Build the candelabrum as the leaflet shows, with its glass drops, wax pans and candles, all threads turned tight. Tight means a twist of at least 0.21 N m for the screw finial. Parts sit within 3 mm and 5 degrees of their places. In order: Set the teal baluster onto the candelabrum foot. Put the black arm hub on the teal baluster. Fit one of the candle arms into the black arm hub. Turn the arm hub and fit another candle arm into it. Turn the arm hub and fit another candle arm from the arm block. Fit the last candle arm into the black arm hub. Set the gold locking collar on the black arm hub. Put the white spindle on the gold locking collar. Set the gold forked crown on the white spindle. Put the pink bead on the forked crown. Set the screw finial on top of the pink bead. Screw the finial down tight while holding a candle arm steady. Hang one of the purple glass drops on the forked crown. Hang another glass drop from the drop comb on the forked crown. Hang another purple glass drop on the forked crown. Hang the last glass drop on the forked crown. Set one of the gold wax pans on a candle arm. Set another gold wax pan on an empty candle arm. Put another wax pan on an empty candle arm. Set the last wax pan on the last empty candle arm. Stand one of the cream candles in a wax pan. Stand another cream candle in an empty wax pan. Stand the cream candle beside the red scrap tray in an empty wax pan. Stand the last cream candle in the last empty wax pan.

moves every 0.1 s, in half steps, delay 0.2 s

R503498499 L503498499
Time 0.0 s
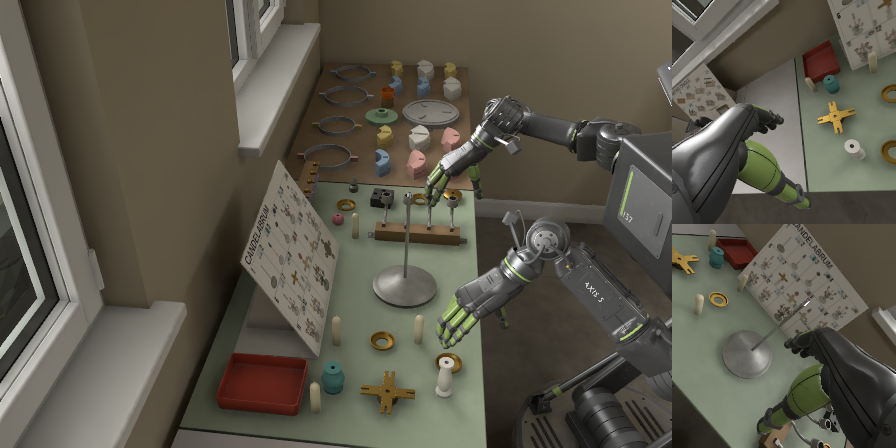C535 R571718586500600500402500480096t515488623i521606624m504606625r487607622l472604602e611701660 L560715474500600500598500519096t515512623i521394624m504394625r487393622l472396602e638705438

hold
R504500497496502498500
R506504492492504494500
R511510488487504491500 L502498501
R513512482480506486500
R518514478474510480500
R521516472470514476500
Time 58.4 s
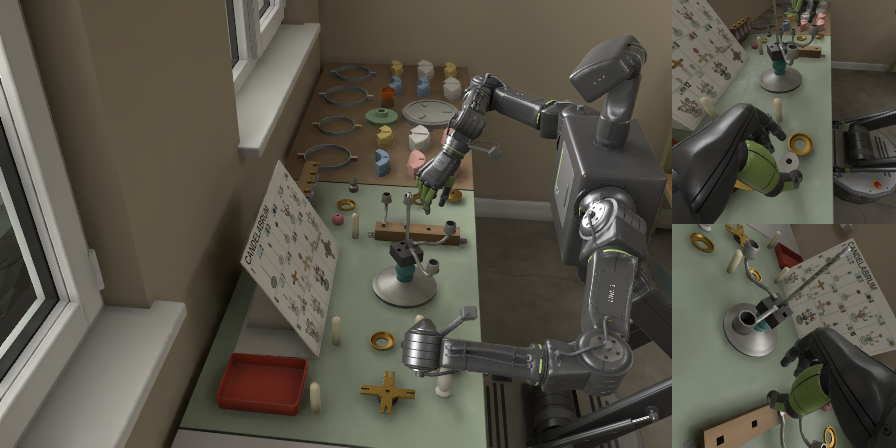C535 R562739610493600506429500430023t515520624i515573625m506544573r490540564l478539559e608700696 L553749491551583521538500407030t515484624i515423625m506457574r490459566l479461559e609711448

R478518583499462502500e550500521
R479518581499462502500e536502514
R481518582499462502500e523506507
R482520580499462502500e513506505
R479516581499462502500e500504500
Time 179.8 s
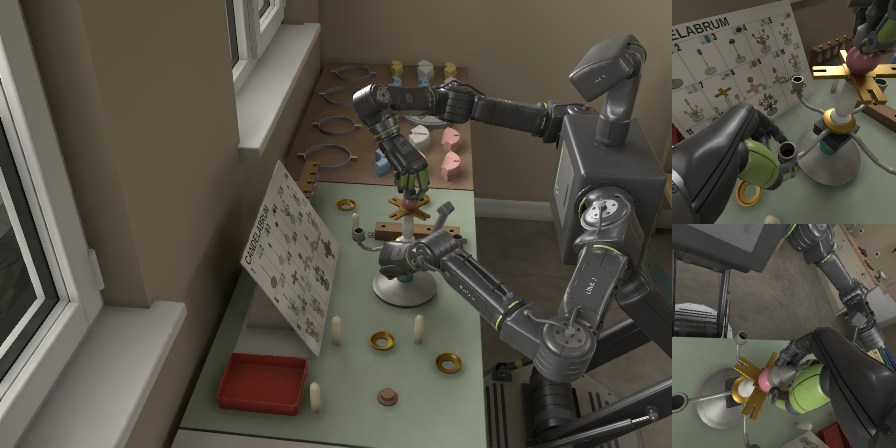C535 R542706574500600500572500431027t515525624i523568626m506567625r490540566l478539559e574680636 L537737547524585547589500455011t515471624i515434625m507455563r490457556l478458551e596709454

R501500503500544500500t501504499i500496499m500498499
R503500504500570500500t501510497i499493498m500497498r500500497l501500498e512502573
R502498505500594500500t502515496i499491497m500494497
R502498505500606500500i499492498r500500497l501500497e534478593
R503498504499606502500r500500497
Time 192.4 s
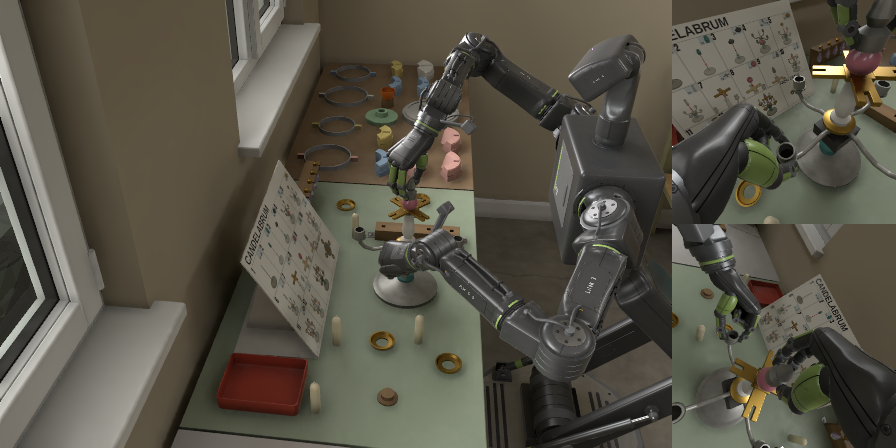C535 R542707576501600500415501448013t507534622i527564625m505559624r490542556l478541551e589657661 L537737547524585547589500455011t515471624i516434625m506455563r490457556l478459551e596709454

R505496491501574498500t520538479i493475489e504460426 Li501506499m500500502r500501502l501501502
R505496491502560501500 Lt500497499i500505498m500500502r500501502
R504496493502540501500t521538478 Lm500500503l500501502
R502496492501524498500t509534481i502475491m499490496 Li500504499r500500501
R501496494501520498500t502521487i502485494 Lt500497500
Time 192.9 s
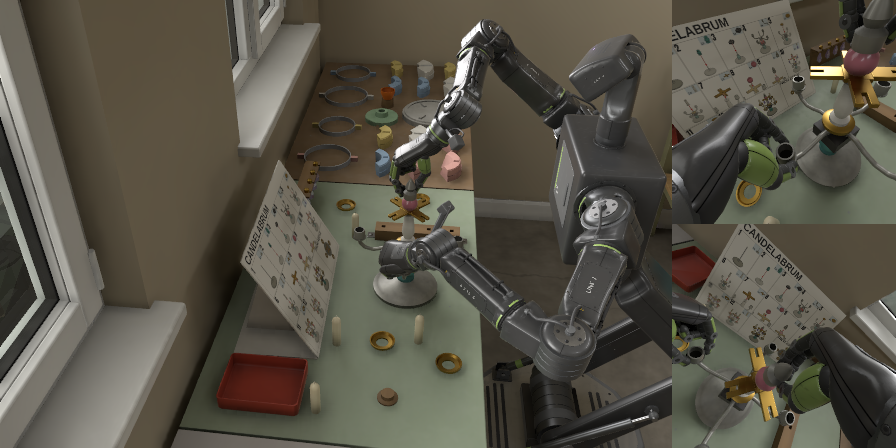C535 R542707576501600500401501511002t511540621i518563624m505550619r490543556l478542551e592645646 L537737547524585547589500455011t515472624i515435625m507456565r490458559l479460553e596709454

R501496494500518500500t502521488i499483493 Lt501495499i501505499m500500499l500499500
R502498492500516500500t502523486i494482492m499494498 Lt500503501i500497501m500501504r500501504l501501503
R502496492500510500500i498479491 Lm500500504r500501503l500501503
Rt497486508i502502502m501510509r500498504l501499504 Lt499505501i499496501
Rt498488508i498506502m501509508r500497510l501497509 Lt499502500i499499500m500500502r500500502l500500502
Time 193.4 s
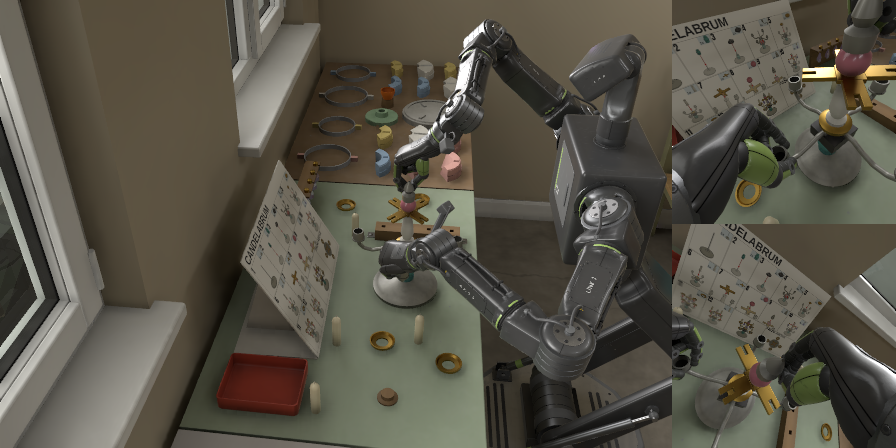C535 R542707576501600500405501530000t518552617i522557624m505542617r490543556l478542551e591644641 L538737548524585547589500455005t516467623i516438624m507456568r490459561l478460555e595709454

Lm500500502
Rt499499500i498491497m500504502r500500504l500499504 Lm500500502r500500502l501500502
R503498499500500500500t502514491i496481493m500495497r500501498l500501498 Lm499500502r500500502
Rt504527480i495474488m499488492r500500497l501500497
Rm499489493r500500497l501501497
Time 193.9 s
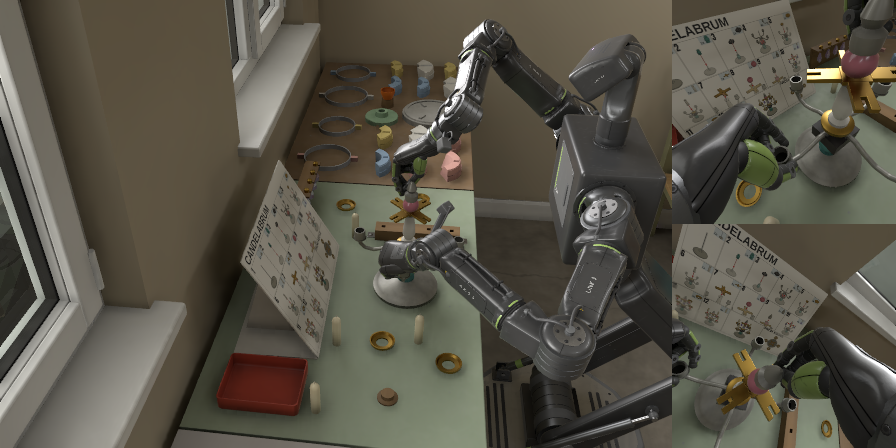C535 R542706576501600499405501532000t517554619i524560626m505543620r490540565l479539560e591644641 L537737547524585547589500455011t515472624i515435625m507457573r490459565l479461559e596709454

Rt506524483m499492495r500500497l501501498 Li500501500m500500501
Rt506524483l501500498
Rr500500497l500500498 Lt500502500i500499500
Rt506524482l500500498 Lt500506500i500495500
R504496496r500501497l500500498 Li500494500
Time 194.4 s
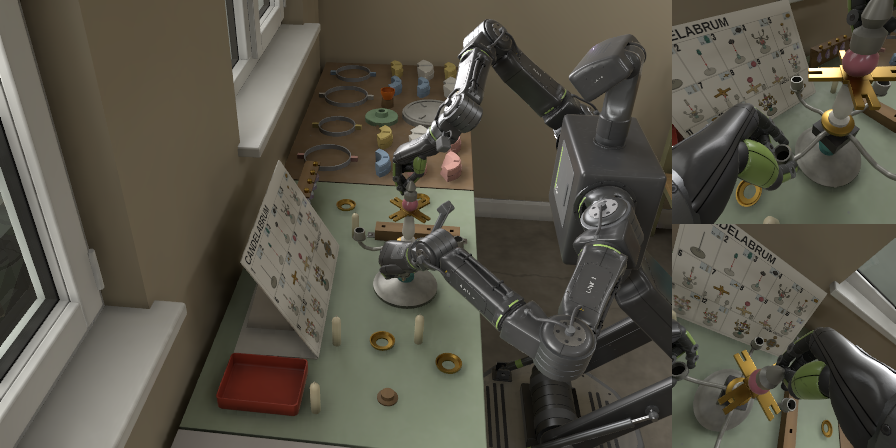C535 R542706577500600499405501533000t515557618i523556625m505539618r490541561l479540555e592644641 L537737547524585547589500455011t515472624i515434625m506457574r490459566l479461560e596709454

R504496497l500501498 Li500496500
R504496497r500501498l500501498 Li500499500
R503496499
R503496499r500501499l500501499
R503496499
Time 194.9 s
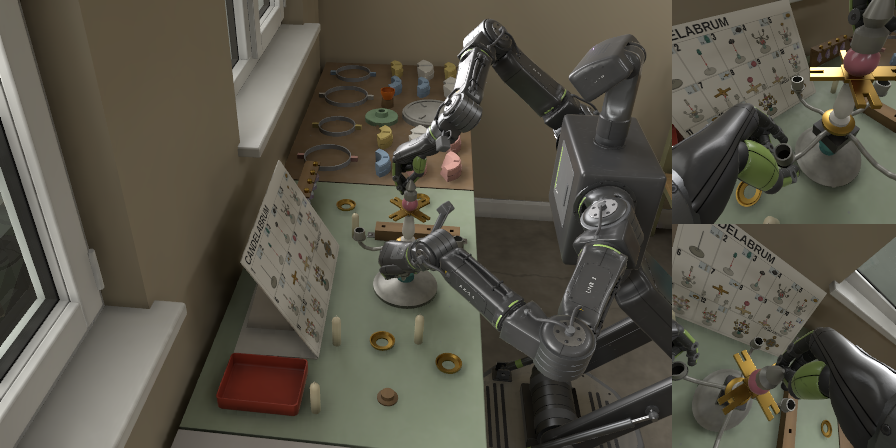C535 R542706578500600499405501533000t515557618i523556625m505539618r490541557l479540552e592644642 L537737547524585547589500455020t515477624i515429626m506457574r490459566l479461560e596709454

R504494497r499501499
R505494498r499501499
R506494501
R507496504
R508496506
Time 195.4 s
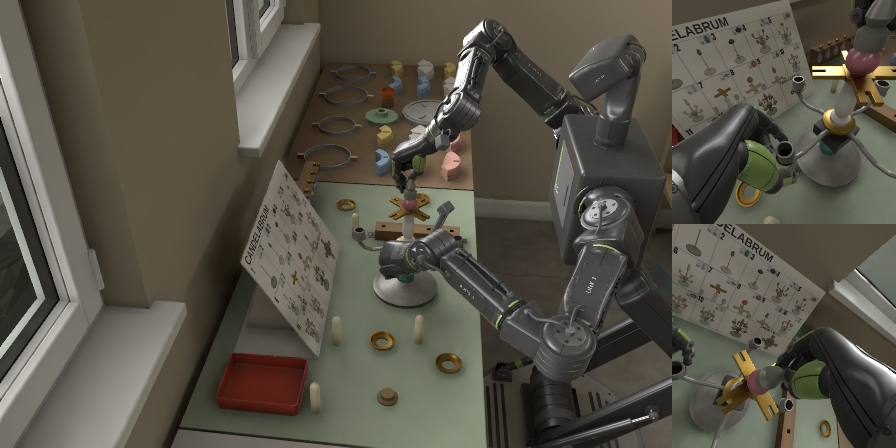C535 R541706580500600499405501533000t515557618i523556625m505539618r490542556l478542551e592644644 L537737547524585547589500455020t515477624i515429626m506457574r490459566l479461560e596709454

hold
hold
hold
hold
hold
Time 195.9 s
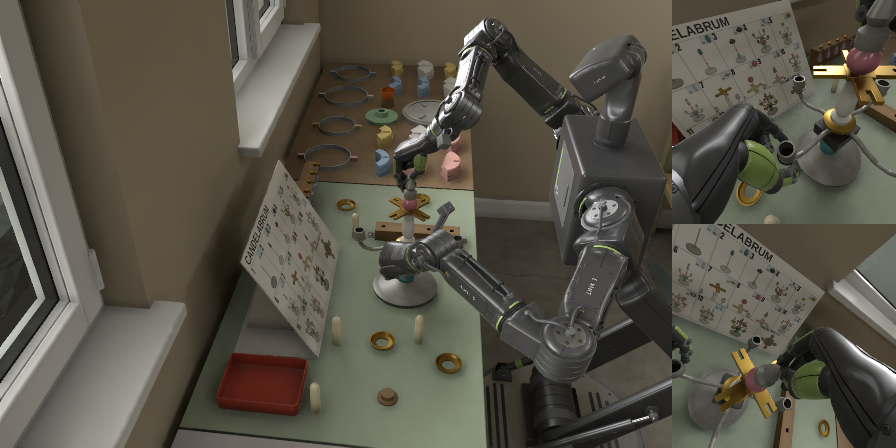C535 R542706580500600499405501532000t516557618i523556625m505539618r490543556l478542551e592644645 L537737547524585547589500455020t515477624i515429626m506457574r490459566l479461560e596709454

R504498502 Lt501499500i500501500
R505500507502500501500t504518488i497482492m500497498r500500501l500500501 L499498502500506500500t501495500i500505500
R505500512502498501500t501495500i499497497m501513504r500499502 L496498503499510502500t500496500i500505500
R502500510502488501500t499470506i499513500m501527506r500498506l501498504 L495496502499508502500t500496500i500505500
R500498504500474500500t498461507i499518501m501532506r500498509l501498507 Lt499500500
R493498501500454500500i501517502l501498506 L499498502t500494499i500507498m500500499r500500499l500500499
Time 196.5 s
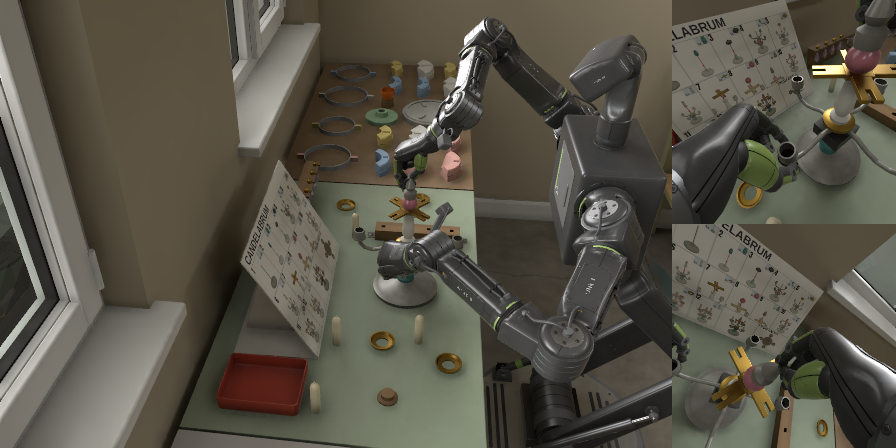C535 R542706581500600500405500532000t517557617i526554624m505542619r490542557l478542552e593644646 L537737547525585546587500451014t515474624i515432626m506457574r490459566l479461560e594709455

R487498500500434500500i500509501m500514502e497528555 Lt501489497i502512496m500500497r500500497l500500497
R484498496500418500500l500500502e493542562 Lt501486497i502514496
R484498492500408500500t500499501m500501501e488556559 Li502512496m500500497r500500497l501500497
R485498490500406500500e481566546 Lt501486496i501512496m500500497r500500497l501499498
R488498489498406499500t500501500e475570532 Lm500500497l501499498
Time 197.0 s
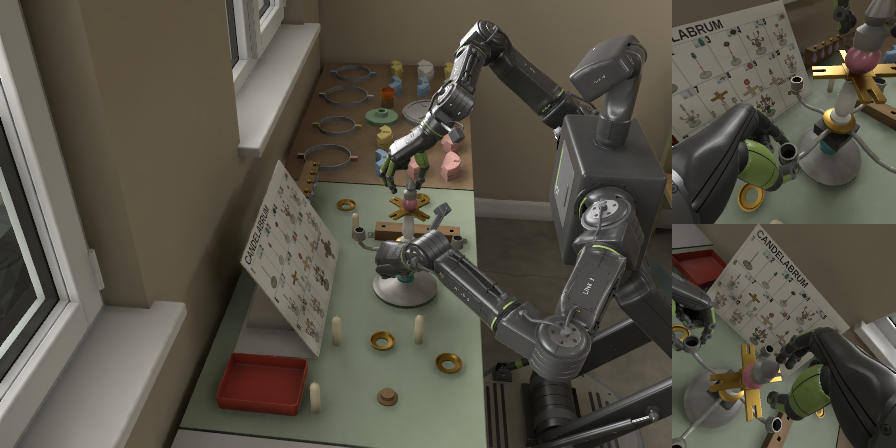C535 R540706581501600501402501483041t515519624i524574626m506575625r490540566l479539559e592650658 L536737547526585546587501450012t515473624i516436625m506457572r490459563l479461557e594710455

R491498487497406501500e469572513 Lm500500497r500500497l500500498
R494498486499406502500e465570494 L504498500500498500500
R498500486499404502500e461566471 Li502513497m500500497r500500497l500500498
R502498483499402502500 L506498501500498500500
R507498486499406502500 Lt501488497m500500497r499499498l500499498
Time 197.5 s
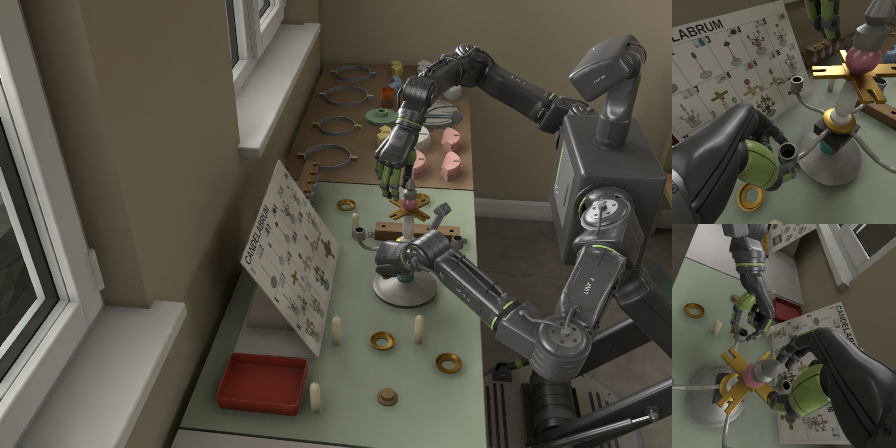C535 R536706577501600500443500418040t515519624i524574626m506574626r490540566l478539560e585669664 L536737547526585546587500450011t515472624i515435625m506456568r491459560l479460554e594710455

R513498488500410500500
R519498494502420501500
R523498498499432502500e487502446 Lm500499498r500499499l500499499
R524498505499448502500
R520498510500464500500 Lt501489497i502512496m500499499r500499499
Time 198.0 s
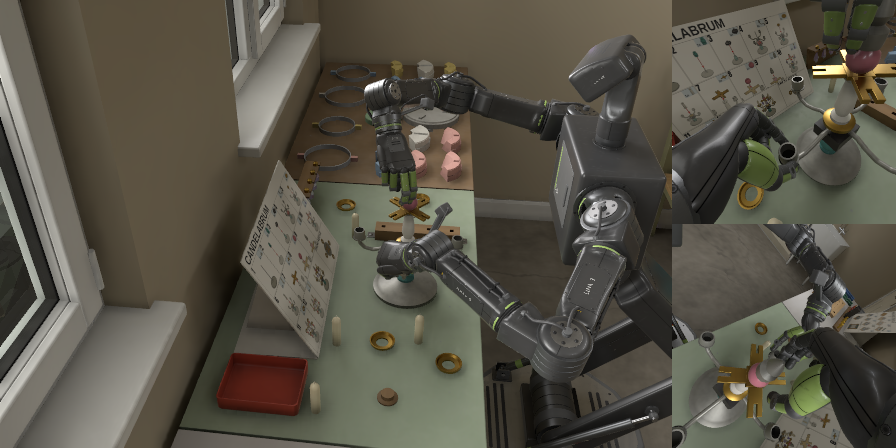C535 R538706573501600500532500405040t515519624i524574626m506574626r490540566l478539560e576679647 L537737547525585546587500451011t515472624i515435625m506457564r490459557l479459552e595709455

R515498510500480500500 Lr500499499
R512498508
R508498506 Lt501487497i502513497
hold
R504498502 L502496501
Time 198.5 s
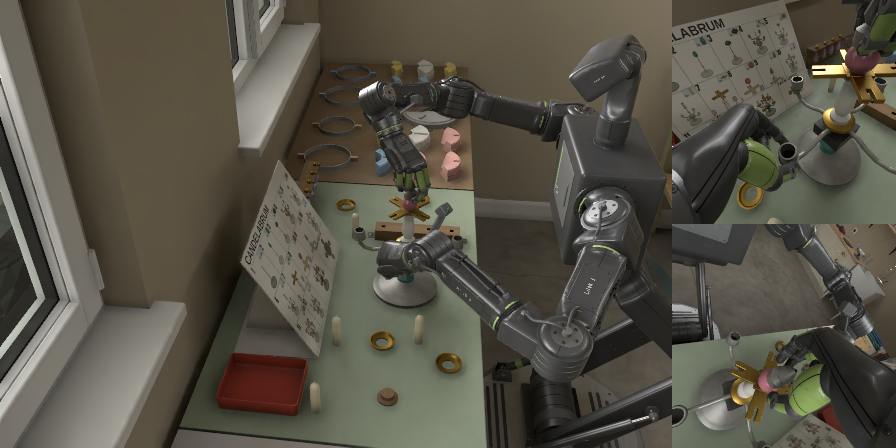C535 R542706574500600499558499419040t515519624i524574626m506574626r490540566l478539560e575680643 L537737547525585546587500451012t515472624i515435625m506455563r490457556l478458551e595709455

Lt501488497i502513496
Lt501490498i502511497
Lt500492498i501509497
Li501508498
R503498504 Lt501492498
Lt501490497i502510497
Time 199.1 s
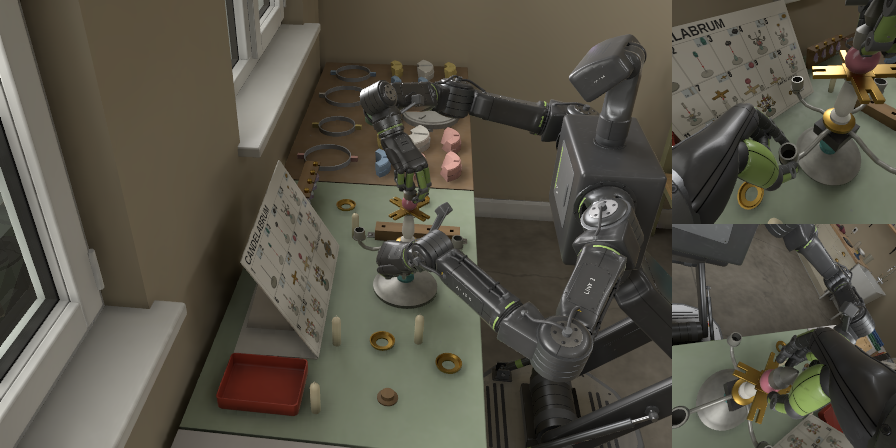C535 R543706575500600499558499419040t515519624i524574626m506574626r490540566l478539560e575680644 L537737547525585546587500451012t515472624i515435625m506455563r490457556l478459551e595709455

hold
Lt500489497i501511497
Lt501487497i501513497
Rt500505500i500494500m500494500 Li502513496
R502498501502500501500
Rt500505500i500494500m500494500 Lt501488497i502512496
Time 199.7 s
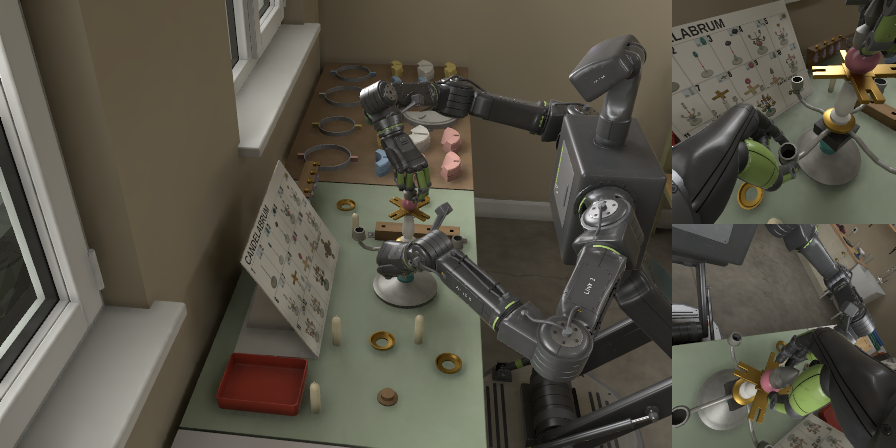C535 R543706575500600499558499419040t515519624i524574626m506574626r490540566l478539560e575680644 L537737547525585546587500451012t515472624i515435625m506455563r490457556l478459551e595709455

R503498499500502500500t500504500i500494500m500494500
Rt500504500i500494500m500494500
R504498502500502500500t500504500i500494500m500494500
R503498504500504500500i499497499m500497498
R501498503500504500500t502517495i498492497m500492496r500500498l501500498
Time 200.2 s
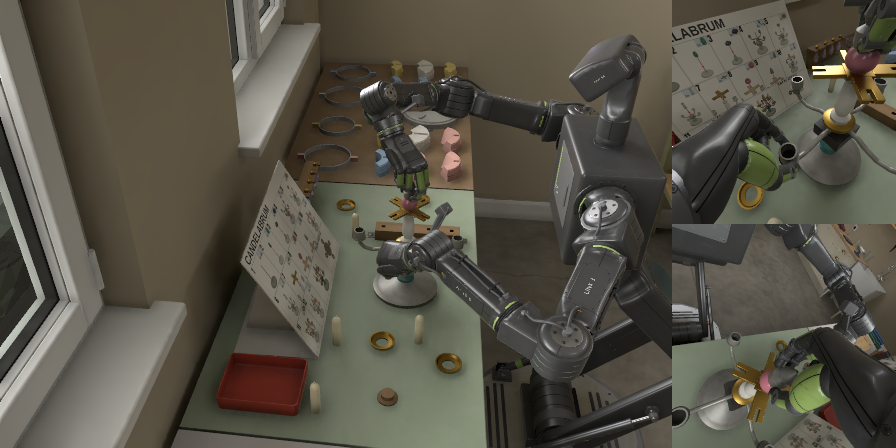C535 R542706574500600500557500418025t515525625i524565626m506566626r490540566l478539560e575680644 L537737547525585546587500451012t515472624i515435625m506455563r490457556l478459551e595709455

R501500503500508500500t503529490i497486495m500486493r500500497
R503498504499518502500t504533486i497483494m499483492l501500497 Lt501487496i502513496
R504498502499526502500t504532487r500500497
R502498501500532500500t505532487i498482494m499482492r500500497l501500498
R502498501500536500500t507532487l501500498e511492532
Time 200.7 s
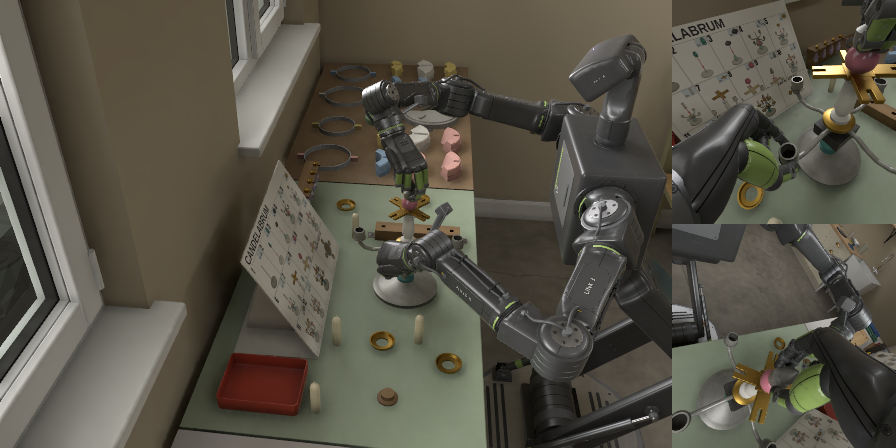C535 R543706575500600500551500414021t514528624i524564625m506565625r490540563l479539557e575680646 L537737547525585546587500451012t515472624i515435625m506455563r490457556l478459551e595709455

R500498500500538500500r500500497l500500498
R501498503500538500500
R501498503499538502500t511533487m499481492r500501497l500500498
R501498503499538502500
R501496503500538500500t514533486r500501498l500501498
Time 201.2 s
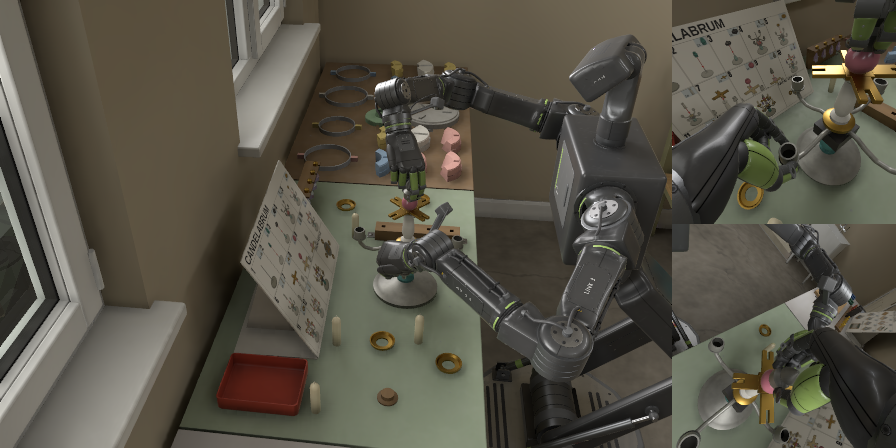C535 R543706574501600500524500403020t509528624i526562625m507565625r490540560l479539555e578679655 L537737547525585546587500451012t515472624i516435625m506455563r490457556l478459551e595709455

R501498503500536500500e514478521
R501498503500526500500t516533486i495485494m498480491r500501499
R501498503500518500500
R501498503500514500500t517533486r500501499l500501499
R501498503502514501500
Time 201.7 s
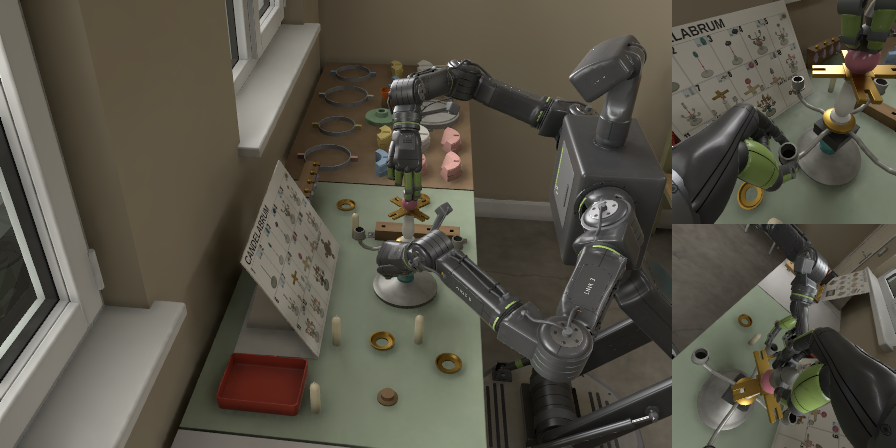C535 R543706574501600500492500400020t508529623i526561625m508565626r490541557l478540552e581675661 L537737547525585546587500451012t515472624i516435625m506455563r490457556l478459551e595710455

R501498503502514501500
R502498501500514500500t517534486i496483494r500501499
R501498503499514502500
R501498503500514500500t518534485
R504498502500514500500
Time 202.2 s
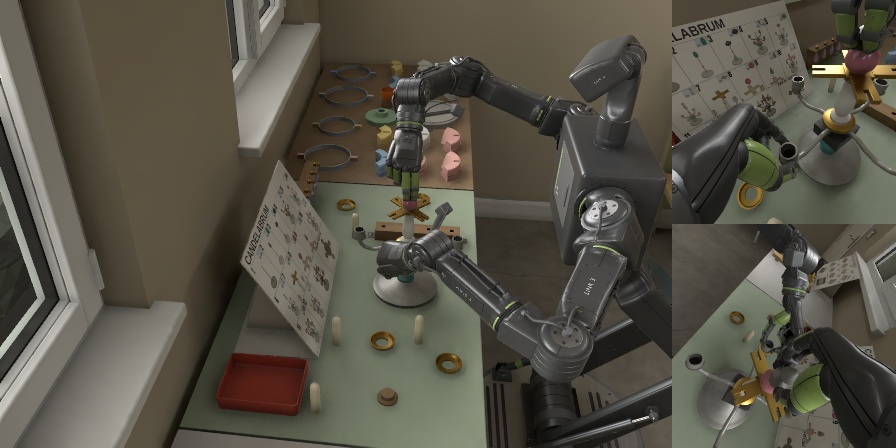C535 R543706574501600500479500402020t510528624i525562625m508565626r490542556l478541551e582673663 L537737547525585546587500451012t515472624i516435625m506455563r490457556l478459551e594710455

R504498502502514501500
R504498502502514501500t518534485i495483493m497479490
R502498501500512500500
Rt519534485
hold
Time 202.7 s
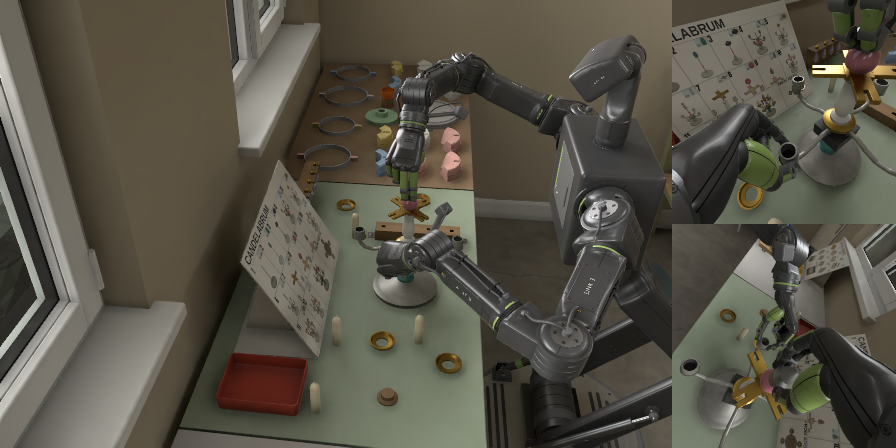C535 R543706574500600500468500405021t511528624i526562625m508565626r490543556l478541551e584671664 L537737547525585546587500451012t515472624i516435625m506455563r490457556l478459551e595710455

Rt509533486m499480491
Rt489517493i498488495m500484493
Rt488504499m500487494
hold
Rt489509497i498487496m498483493
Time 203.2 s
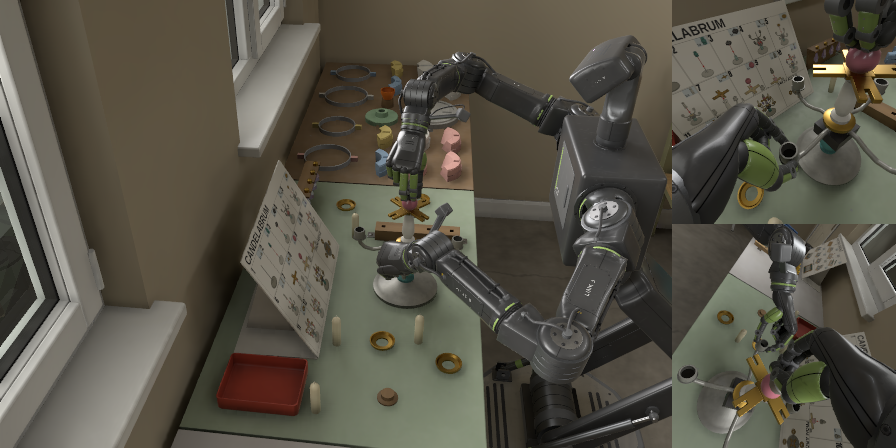C535 R543707573501600500466500406000t532553615i523556624m506560624r490543556l478541551e584671664 L537737547525585546587501451012t516472624i516435625m506455563r490457556l478459551e594710455

hold
R503498504500500500500i497486495m499483492
Rt489511495i497485494m501482492
hold
R500498509t490512494i498485494m499482491
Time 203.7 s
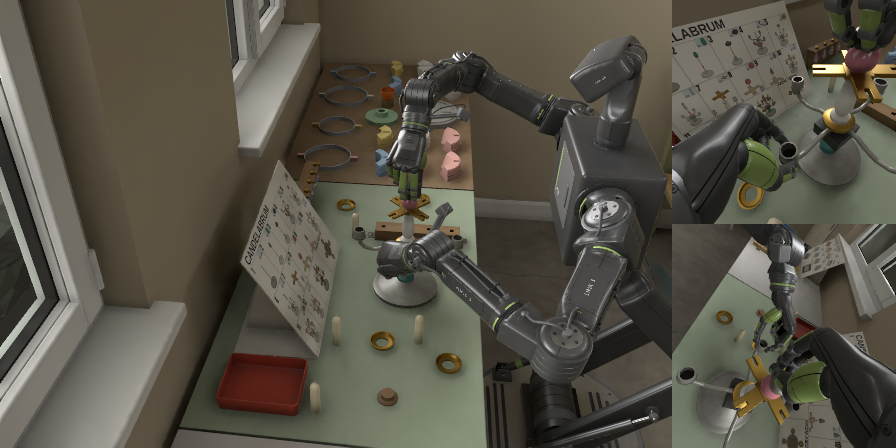C535 R543706573500600499465499406000t530551617i523555624m504559625r490543556l478541551e584671664 L537737547525585546587501451012t516472624i516435625m506455563r490457556l478459551e594710455

Rt490513494i497485494m496482491
R501498512t491509496i498488495m495485493r499500501
R500498518503502499500t489494503i500500499m496495497r500499504l500500501
R499498520t487475506i501515501m497509499r500498508l501498505
Rt486469506i500517501m500514499r500498505l501498508
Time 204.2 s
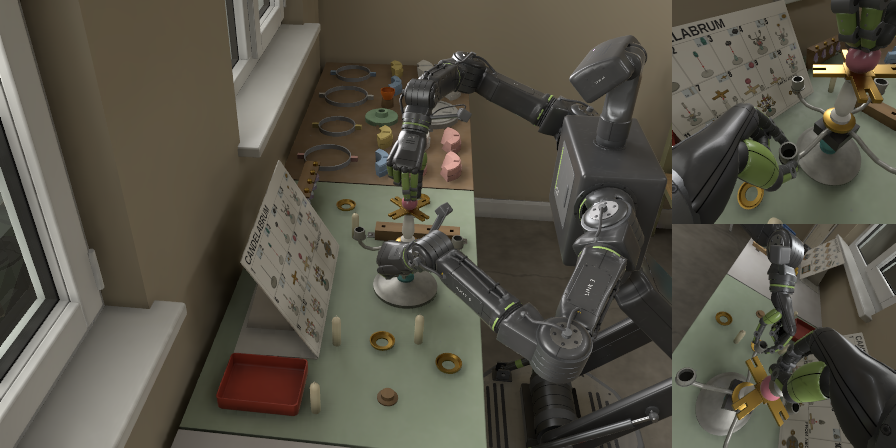C535 R543706572500600499465499406000t530551618i523554625m508559626r490543556l478541551e584671664 L537737547525585546587500451012t516472624i516435625m506455563r490457556l478459551e594710455

Rt484463506i501516501m499514499r500500502
Rt485462505i500508500m499509500r500500502
Rt483463504m499502501
Rt485478500 L500500504t500490498i501510498
Rt499504501r500500502 Lt502492498i501508498
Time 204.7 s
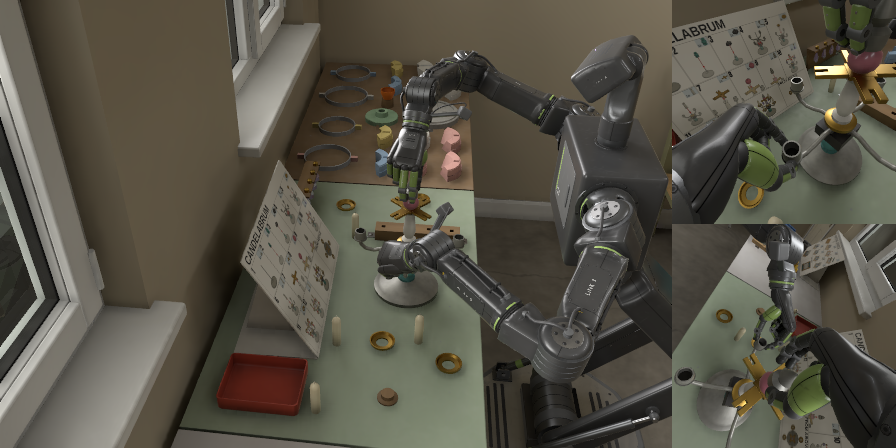C535 R543706575500600500464500407043t516516624i524573626m506575625r490541563l479539559e584670664 L537737547525585546587500451010t515471623i516436625m506455563r490457556l478459551e594710455

Rt504514501i500499500 Lt502490498i501510498
Rt507515501 Lt503488497i502511497
Rr500499501 Li502512497
hold
Li501511497
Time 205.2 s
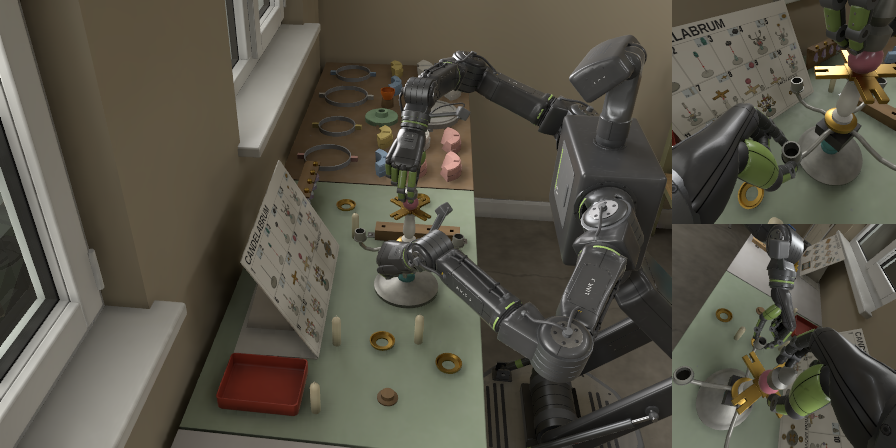C535 R543706575501600500464500407040t514518625i524573626m506574626r490541565l479539559e584671664 L537737547525585546587500451011t515471624i516436625m506455563r490457556l478459551e595709455

R502498505500498500500
R500500509500494500500 Lt502489497i501510497
R500500509500492500500 Lt502490497i501509497
R499500506500492500500 Lt502490498
R501500503500494500500
Lt502488497i502511497
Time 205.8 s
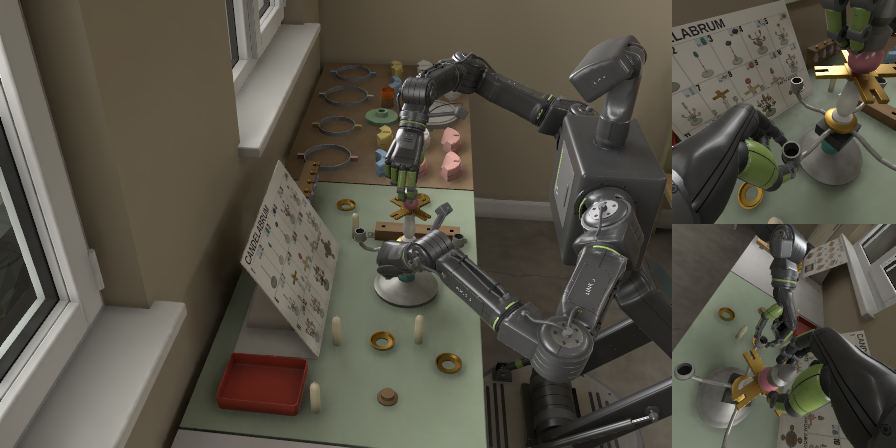C535 R542706576501600500468500405038t515520625i524573626m506574626r490540566l479539559e584672665 L537737547525585546587500451011t515472624i515436625m506455563r490457556l478458551e595710455

Lt503487497
hold
hold
R506498501500494500500t500505500i500494500m500494500 L506498505
R510498498499492502500 L508498506t502488497
R508498497499494502500t500505500i500494500m500494500 L510500507
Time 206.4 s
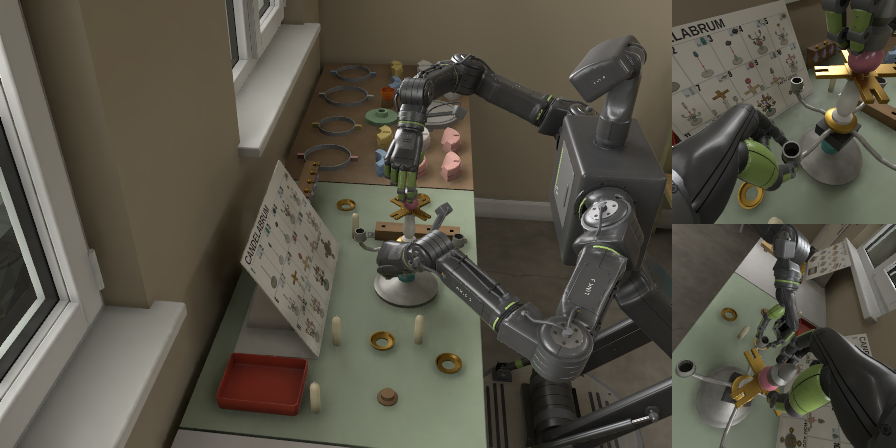C535 R542707576501600500471501404038t515520625i524573626m506573626r490540566l479539559e584673664 L537737547525585546587500451011t515471624i516436625m506455563r490457556l478459551e595710455

Rt500505500i500494500m500494500 L510500507t502489497i501510497
Rt500505500i500494500m500494500
Rt500501500i500499500m500497500
Rt500506498i499497498m500497498 Lt503488497
Rt501512497i499494498m500495497r500500497l500500498 Lt503487496i502510497
Rt501516496i499492498m500493497 Lt503486496
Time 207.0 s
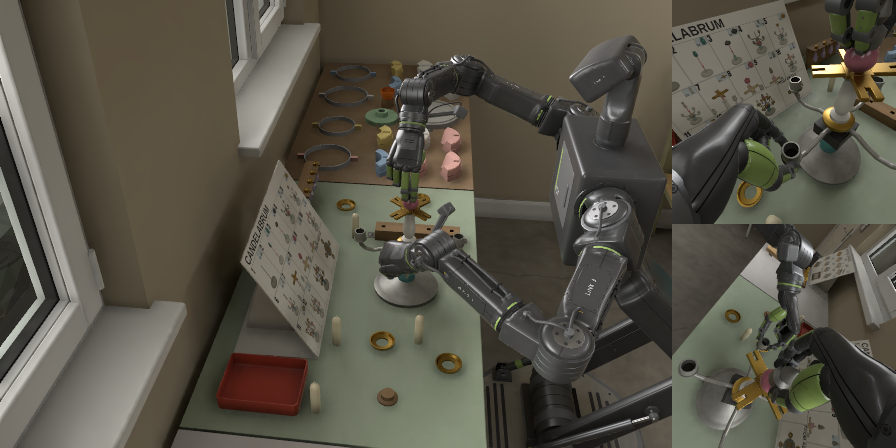C535 R543707575500600500475500403025t515525625i524565626m506565626r490540566l479539559e583673664 L538737547525585546587500452011t515472624i515437625m506455563r490457556l478459551e595709454

R503498504t501515496i499492498r500500497l501500497
Rt501515496i499491498r500500497 Lt503487497
Rm500492497r500500497l501501498
Rt501518495i498490497m500491497r500500497l500500498 Lt503484495i502513496
Rt503528490i498485495m499486494r500500497l500500498 Lt503481494i502515495
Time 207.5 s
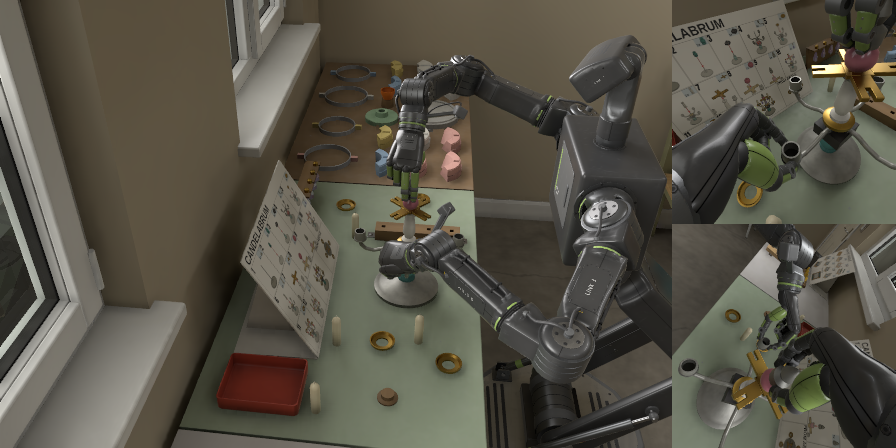C535 R543707575500600500475500403023t515527624i524565626m506565625r490540562l479539556e583673664 L538737547525585546587500452011t515472624i515437625m506455563r490457556l478459551e595709454

Rt503533487i497482494m499484493l500500498 L504498504
R503498504501502498500t504534486i497482493m499483492r500501498l500501498 Li503516495
R501498503500504500500l500501498 L504500502
R501498503500510500500i497481493r500501498
R503498504500516500500 Lt503483495i502515495
R501498503500522500500
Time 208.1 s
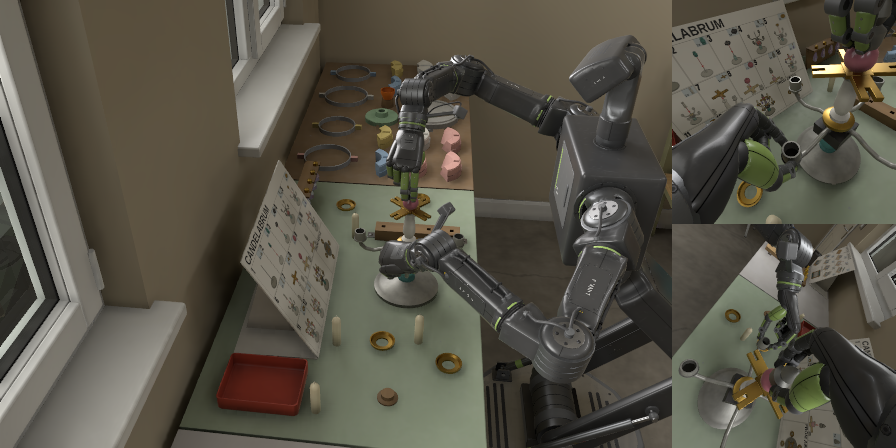C535 R543707575501600500473500404021t515528624i524564625m506564625r490540558l479541552e583673664 L538737547525585546587500451010t515471623i516437625m506455563r490457556l478459551e595709454

R501498503500528500500r499501499l500501499 Lt503484496i502514496
R500498504499532502500e513472505 Lt502485496i502513496
R500498504499532502500 Lt502486496
R500498504500532500500t510534486i498483494m499482492r500502500 Lt502487497i502511497
R497498505500530500500 Lt502488497
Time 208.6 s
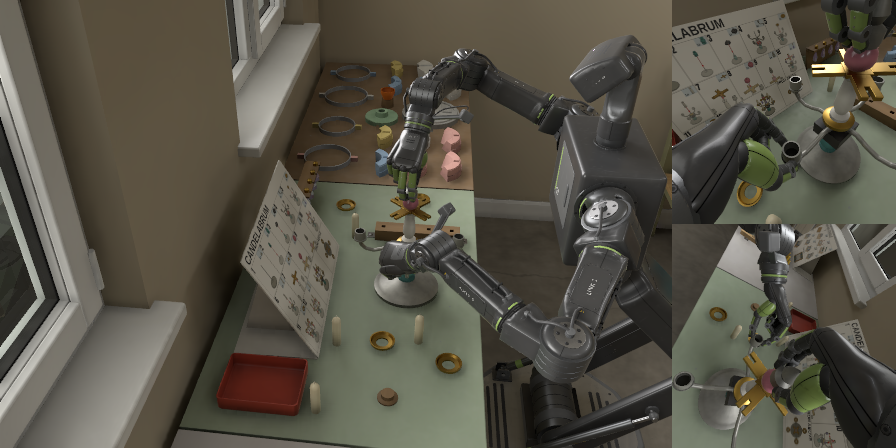C535 R543707575501600500454500411021t511528624i524563625m506565625r490541556l478542551e586669665 L538737547525585546587501451010t515471624i515436625m506455563r490457556l478459551e595709454

R498498504500518500500t513533486m499481492 Li502510497
Lt502489497i501509498
Rt515533486i495484494
hold
Rt512526491i496488496m500486495 Lt501492498i501507498
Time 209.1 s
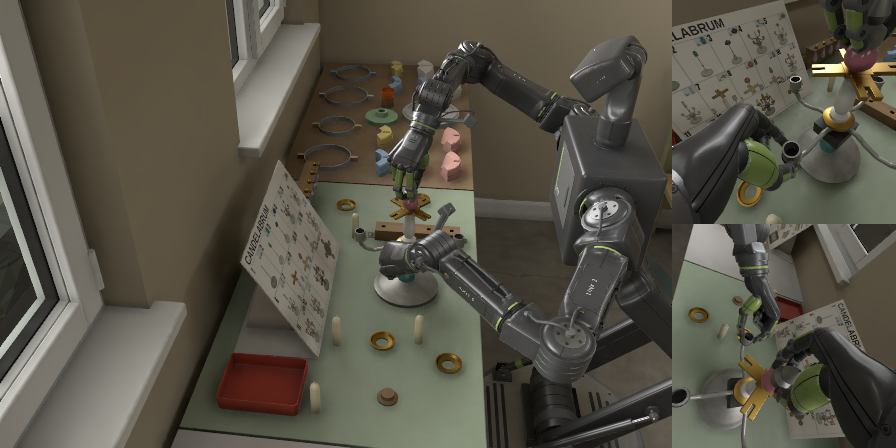C535 R543707575501600500438500421019t509529624i526562625m506565625r490543556l478542551e587665665 L538737547525585546587500451011t515471624i516436625m506455563r490457556l478459551e595709454

R500496504t504509498i499496499m500495499 L503498504t500497499i500502499
Rt500499500i501501500m500501500 Lt500501500i500499500
Rt500497500i500503500m500503500 L503496504t500503500i500497500
R500494504t500495500i500505500m500505500 L503494504t500505500i500495500
R498480508502504501500t503484499i500516499m500516499r500498503l500498504 L503474504t500518500i500483500m500501505r500500503l500500503
